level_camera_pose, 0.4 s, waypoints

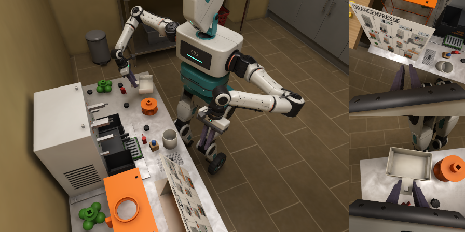R -271 1107 1276, 33 94 3, 8 0 -100, 36. L 132 874 600, -17 97 -19, -73 1 68, 17. Base. Camera 1190, 0 75 66, 100 0 0
R432777569533594503508500400036 L533718400483597481427501568017 B500500500

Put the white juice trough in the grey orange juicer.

R437758555532594486459500409000
